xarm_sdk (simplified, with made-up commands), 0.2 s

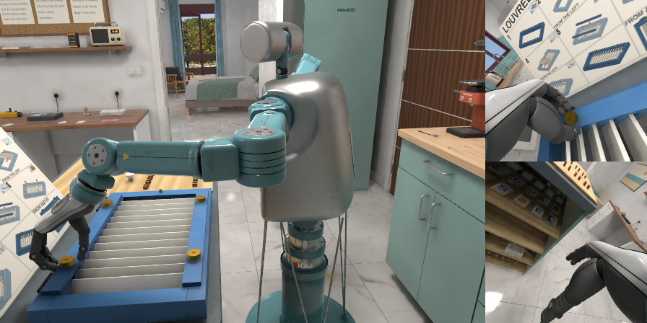R 261 -395 795, -8 0 -100, 100 0 -8, 96, tips 15 -12 123, 21 106 124, 4 106 125. L 397 645 948, 0 -1 -100, -76 -65 1, 33, tips 15 -23 124, 21 -71 125, 4 -70 125. Base. Camera -103 1096 1340, 27 -90 -33, -96 -28 -2
right.set_servo_cartesian([261.3, -394.5, 795.3, -175.5, 0.0, 90.1])
right.set_gripper_position(850)
right.move_thumb(15.0, -12.0, 123.1)
right.move_index(21.2, 105.6, 124.3)
right.move_middle(4.0, 106.3, 125.3)
left.set_servo_cartesian([396.9, 644.6, 948.3, 179.6, -0.1, -49.1])
left.set_gripper_position(292)
left.move_thumb(15.1, -22.5, 124.2)
left.move_index(20.7, -70.7, 125.2)
left.move_middle(3.6, -70.3, 125.3)
base.move(0.0, 0.0, 0.0)

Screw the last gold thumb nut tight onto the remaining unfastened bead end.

right.set_servo_cartesian([261.4, -394.5, 795.3, -175.5, 0.0, 90.1])
left.set_servo_cartesian([398.2, 645.5, 948.4, 179.7, 0.1, -23.2])
left.set_gripper_position(217)
left.move_thumb(15.1, -27.5, 124.2)
left.move_index(20.7, -66.7, 125.2)
left.move_middle(3.6, -65.3, 125.3)
